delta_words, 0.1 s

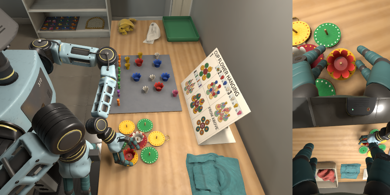R -142 519 181, 0 100 0, -2 0 100, 112, tips 19 -66 131, 19 66 131, -19 66 131, -19 -66 131. L -44 840 373, 61 77 -21, -33 0 -95, 65, tips 19 41 131, 19 -41 131, -19 -41 131, -19 41 131. Base. Camera 881, 2 76 65, 100 -3 0

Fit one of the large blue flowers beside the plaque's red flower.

R right 0 tipaway 0i500500500m500500500r500500500 L up 15 open 1i500500500m500499499r500500500 B500500500
